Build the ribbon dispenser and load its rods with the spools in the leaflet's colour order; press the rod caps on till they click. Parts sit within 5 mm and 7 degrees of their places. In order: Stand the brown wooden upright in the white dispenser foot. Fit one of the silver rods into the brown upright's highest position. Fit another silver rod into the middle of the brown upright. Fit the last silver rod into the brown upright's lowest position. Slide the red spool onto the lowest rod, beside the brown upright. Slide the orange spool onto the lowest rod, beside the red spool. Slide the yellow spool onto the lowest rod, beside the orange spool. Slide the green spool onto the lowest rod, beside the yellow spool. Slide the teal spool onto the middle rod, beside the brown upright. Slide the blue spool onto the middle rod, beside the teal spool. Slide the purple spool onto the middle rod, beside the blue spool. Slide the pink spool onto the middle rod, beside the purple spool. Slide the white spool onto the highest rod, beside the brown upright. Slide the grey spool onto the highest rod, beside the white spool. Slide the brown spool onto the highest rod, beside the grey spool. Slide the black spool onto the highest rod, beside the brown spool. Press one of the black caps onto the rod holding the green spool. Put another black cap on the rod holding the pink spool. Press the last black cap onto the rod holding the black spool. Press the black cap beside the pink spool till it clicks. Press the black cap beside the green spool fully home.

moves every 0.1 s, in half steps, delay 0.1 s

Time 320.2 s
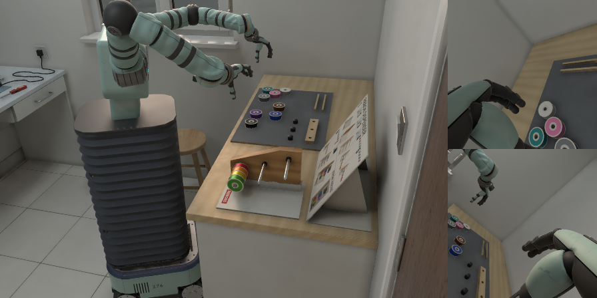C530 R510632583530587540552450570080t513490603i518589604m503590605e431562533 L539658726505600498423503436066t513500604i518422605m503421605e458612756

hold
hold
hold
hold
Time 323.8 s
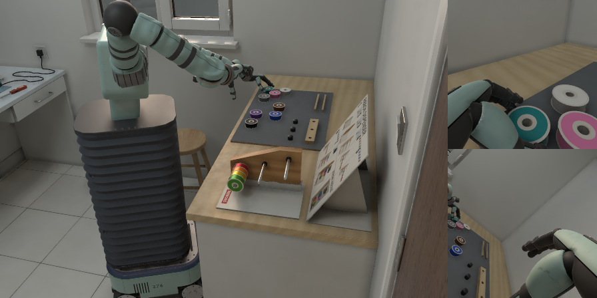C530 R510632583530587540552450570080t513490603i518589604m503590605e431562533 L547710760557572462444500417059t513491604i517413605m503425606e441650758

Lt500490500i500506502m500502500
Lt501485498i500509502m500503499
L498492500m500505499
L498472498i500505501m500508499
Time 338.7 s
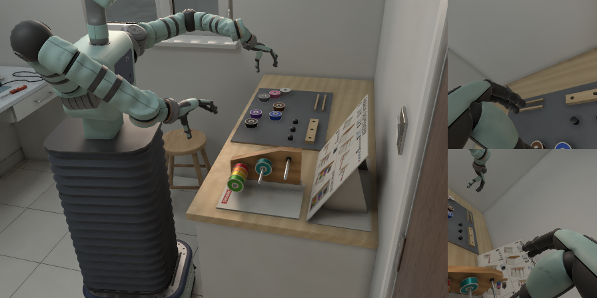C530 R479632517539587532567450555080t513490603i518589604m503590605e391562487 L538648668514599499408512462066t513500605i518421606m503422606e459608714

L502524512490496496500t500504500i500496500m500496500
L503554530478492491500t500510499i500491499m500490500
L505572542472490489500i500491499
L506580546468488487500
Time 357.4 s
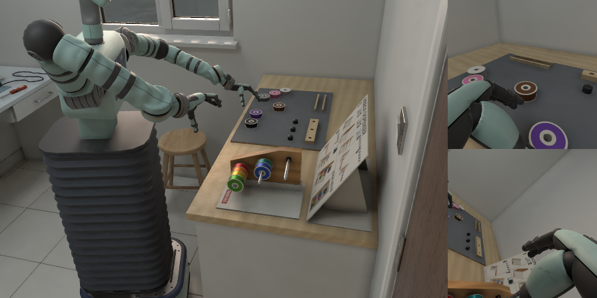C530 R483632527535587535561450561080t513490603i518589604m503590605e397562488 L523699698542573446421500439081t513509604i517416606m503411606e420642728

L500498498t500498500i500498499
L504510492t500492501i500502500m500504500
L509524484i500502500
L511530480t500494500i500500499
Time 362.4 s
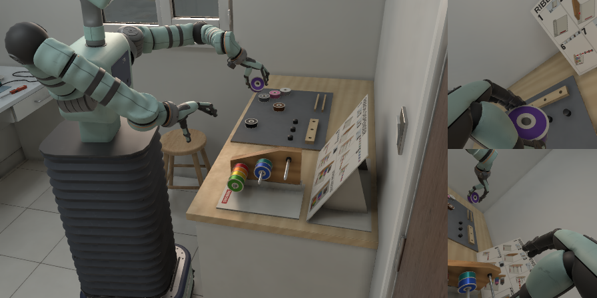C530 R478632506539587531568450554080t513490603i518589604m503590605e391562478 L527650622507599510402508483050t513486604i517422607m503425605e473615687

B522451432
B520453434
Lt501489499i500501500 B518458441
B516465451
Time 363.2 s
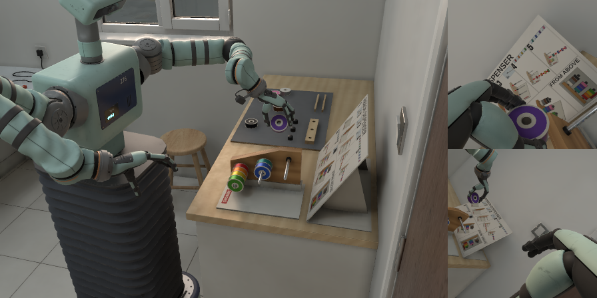C530 R456633449547586519580450532080t513490603i518589604m503590605e363562449 L536650546510599508401508512050t514486605i517422607m503425605e505615623

hold
hold
Lt499490498
hold
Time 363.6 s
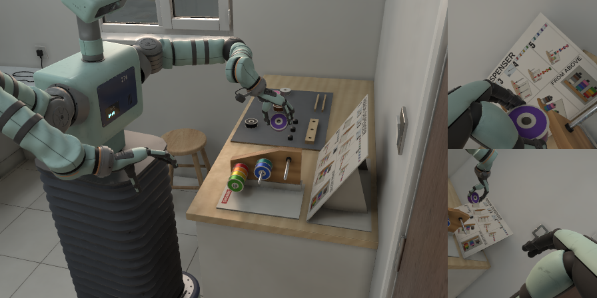C530 R457632451547587518580450532080t513490603i518589604m503590605e363562449 L536650548510599508401509512050t514486605i517422607m503425605e505615622

hold
hold
hold
hold
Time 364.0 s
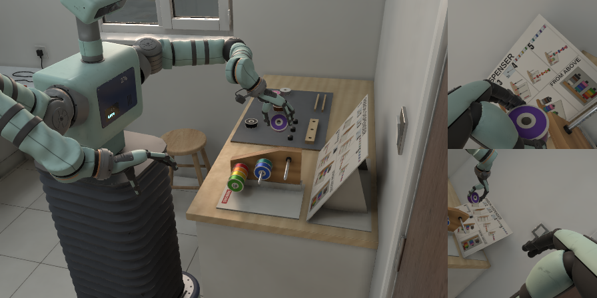C530 R457632450547586519580450532080t513490603i518589604m503590605e363562449 L536650547510599508401509512050t514486604i517422607m503425605e505615622

L490510488510502500500
L479524469520504501500
L473534459526506499500
L470538453530506499500
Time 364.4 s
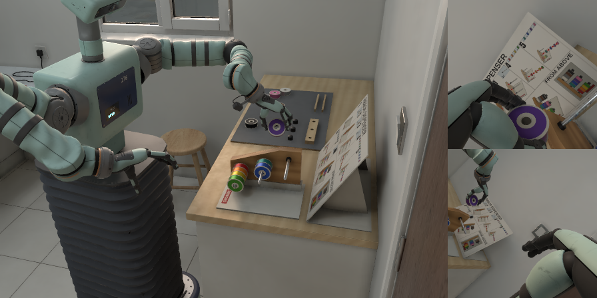C530 R457632451547587519580450532080t513490603i518589604m503590605e363562449 L534652545509598515401507514050t514486604i517422607m503425605e506615616

L468538453530506499500
L468538455530506499500t498489499i500502500m500510499
L468540455530506499500
L468540455530508499500
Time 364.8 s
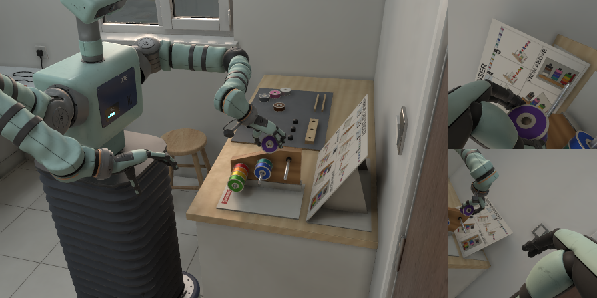C530 R457632450546587519580450532080t513490603i518589604m503590605e363562449 L527663533511591540402503520050t513486604i517422607m503425605e505616598

L468540455530508501500
L470540455530506501500
L468542455530506499500
L467540457530508499500
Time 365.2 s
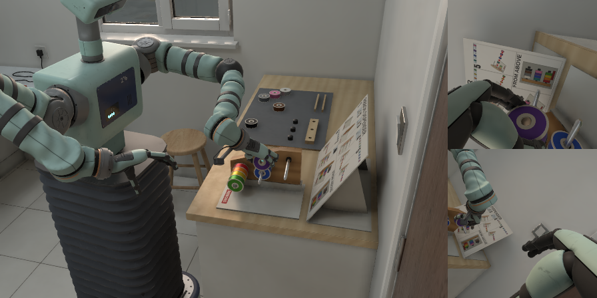C530 R457632450546587519580450532080t513490603i518589604m503590605e363562449 L520672523513579560403497525050t513486605i517422607m503425605e500619578

L473532465524506499500
L479524475518504499500
L488512488508504500500
L496502500
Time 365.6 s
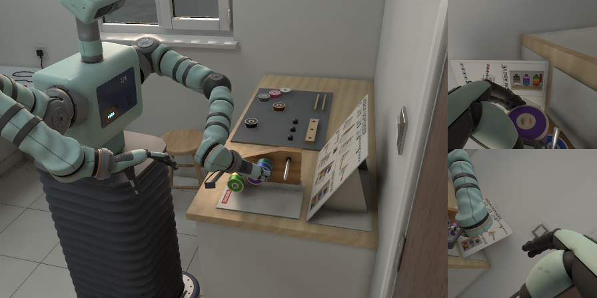C530 R457632450547587519580450532080t513490603i518589604m503590605e363562449 L516678516515568572404493527050t513486605i517422607m503425605e490625563

hold
hold
L500526504502498500500
L502552506506498498500
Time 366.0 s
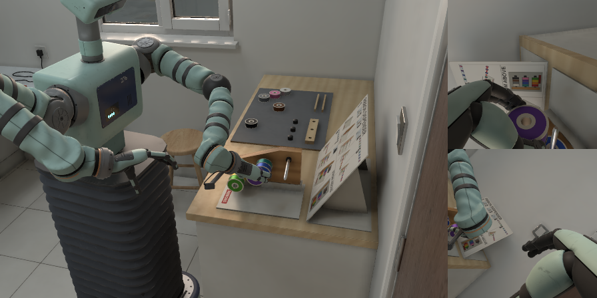C530 R457632450547587519580450532080t513490603i518589604m503590605e363562449 L516680516516567572404492528050t513486605i517422607m503425605e489626563

L506558510506498498500
L507554516504498498500
L507532528
L507508538
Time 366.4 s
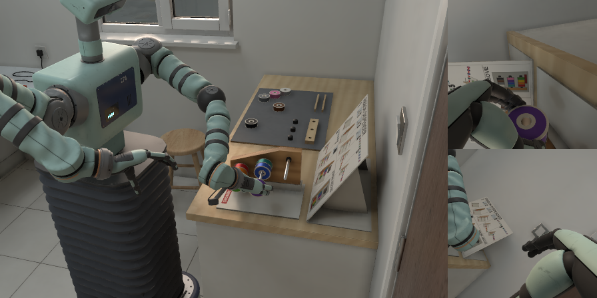C530 R457633450547587519580450532080t513490603i518589604m503590605e363562449 L517692518515564576404492525050t513486605i517422607m503425605e485634561

L507496538
L509494538
L510494548
L512494558e532500551
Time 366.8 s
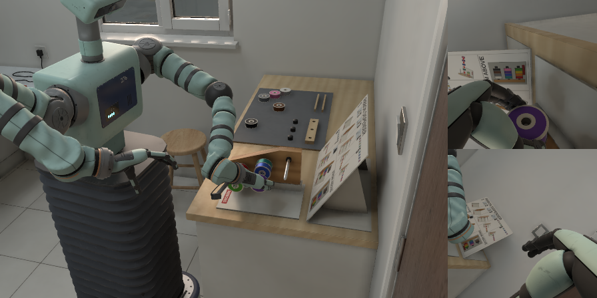C530 R457632450547586519580450532080t513490603i518589604m503590605e363562449 L519693527515564575404492526050t513486605i517422607m503425605e490634568

L512494552
L509496538t500489498i499501500m501510499
L503496520
L500496508
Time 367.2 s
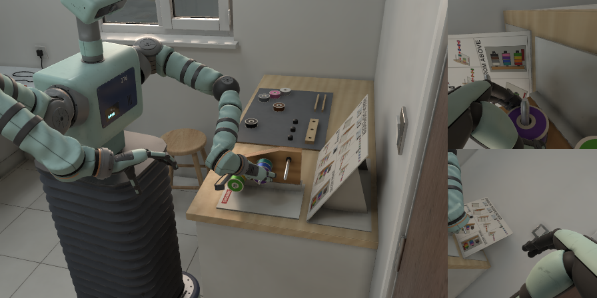C530 R457632450547587519580450532080t513490603i518589604m503590605e363562449 L521692536515564575404492526050t513486605i517422607m503425605e496633578

hold
hold
Lt500492499i500501500m500508499
Lt500497500m500503500
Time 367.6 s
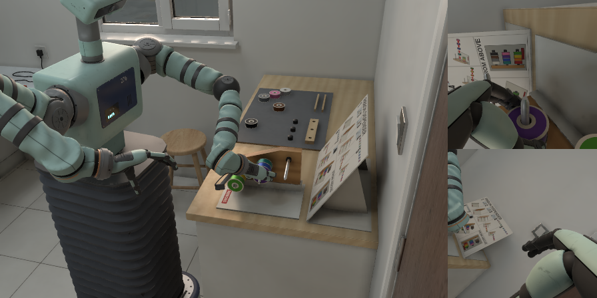C530 R457633450547586519580450532080t513490603i518589604m503590605e363562449 L521692536515564575404492526050t513486604i517422607m504425605e497633579

Lt500501500i500499500m500499500
Lt500501500i500498500m500499500
Lt500502500i500497500m500498500
Lt500502500m500498500
Lt500503500i500498500m500496500
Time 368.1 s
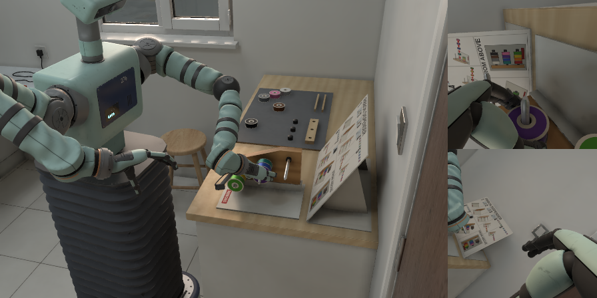C530 R457632450547587519580450532080t513490603i518589604m503590605e363562449 L521692536515564575404492526054t513488605i517421607m503423605e497633578

Lt500505500m500498500
Lt500509500i501498499m500501500
Lt500508500m500502500
L498494500t500506500i501499499
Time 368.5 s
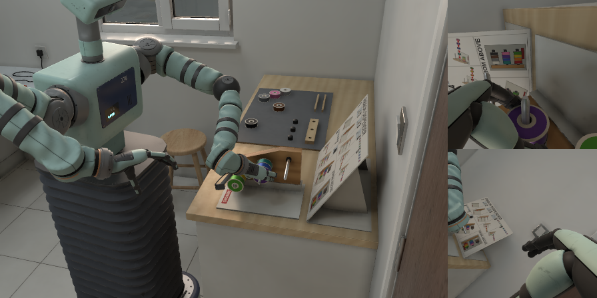C530 R457632450547587519580450532080t513490603i518589604m503590605e363562449 L521692536515564575404492526061t513493605i517419607m503420605e497633578

L495478482i500498499
L491460466
L493448464i500496498
L501440474496498498500i501499498e499448474
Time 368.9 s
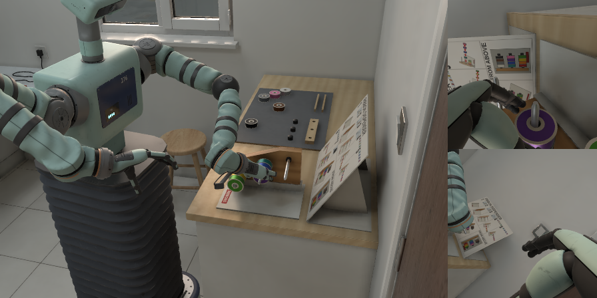C530 R457632450546587519580450532080t513490603i518589604m503590605e363562449 L521688532515564576404492526065t513499605i517421607m503422605e496631575

L522436507484492493500i501498498
L545440538474488491500
L556444556470488491500i500501499
L560446560468486489500
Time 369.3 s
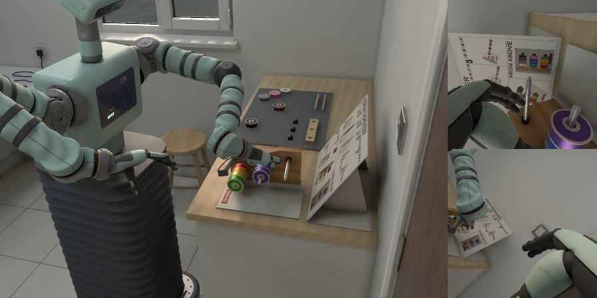C530 R456633450547586519580450532080t513490603i518589604m503590605e363562449 L525676532514571569402499521066t513499605i518420605m503422605e500619578

L558448560468486487500
L556448558468486489500
L556450558468486489500
L556450558468486487500e507492578
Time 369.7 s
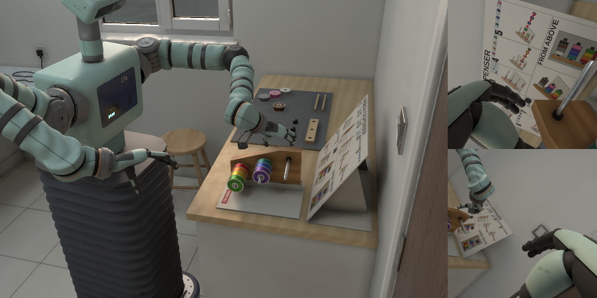C530 R457632450547587519580450532080t513490603i518589604m503590605e363562449 L537666543515583554401510512065t513499605i518422605m503422605e505612597

L556450558468486487500e501500576
L558452560470486489500e498498570
L558452560468486489500
L556452560468486487500
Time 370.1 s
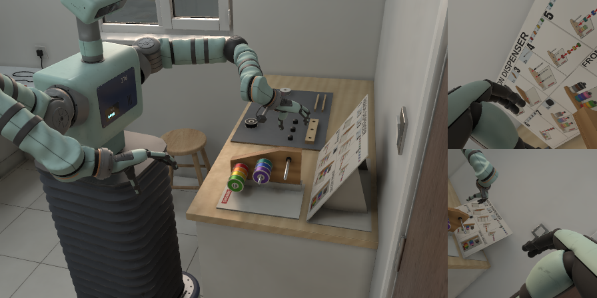C530 R457632450547586519580450532080t513490603i518589604m503590605e363562449 L552655556519593531402521496065t513499605i518422605m503422605e506611615

L556450560468486487500
L556450558470486489500
L548456552474488489500
L537466541480492491500
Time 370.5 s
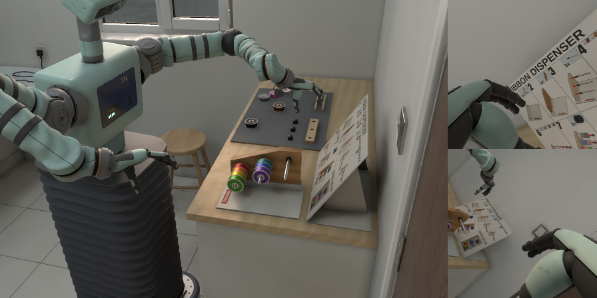C530 R457632450547586519580450532080t513490603i518589604m503590605e363562449 L565644568524596511406526479065t513499605i518422605m503422605e503608628

L519480523488494496500
L506492508496498498500
hold
hold
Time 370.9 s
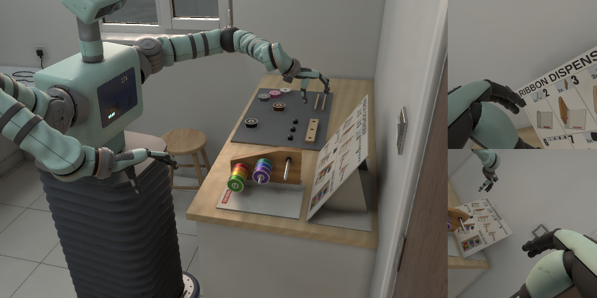C530 R457632450547587519580450532080t513490603i518589604m503590605e363562449 L570640573528596502408527473065t513499605i518422605m503422605e502607633

hold
hold
B500502503
B500508513
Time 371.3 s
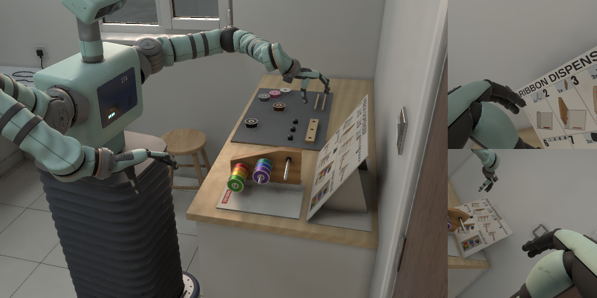C530 R457632450546587519580450532080t513490603i518589604m503590605e363562449 L570640573528596502408528473065t513499605i518422605m503422605e502607633

B500517527
B499526540
B498534551
B498540561
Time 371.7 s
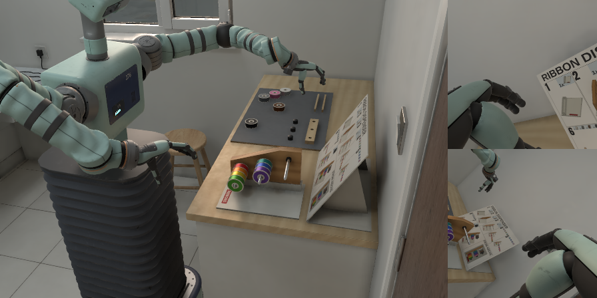C530 R470633464545586524577450539080t513490603i518589604m503590605e374562453 L571640597528596506411528464065t513499605i518422605m503422605e498607648

B498544567
B497546571
B496546572
B497545570
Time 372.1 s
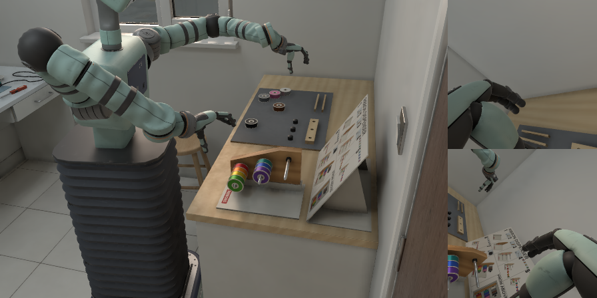C530 R494633502539587532567450555080t513490603i518589604m503590605e401562470 L565640653526596511420528446065t513499605i518422605m503422605e484607684

B497542565
B498537557
B499530547
B499522534
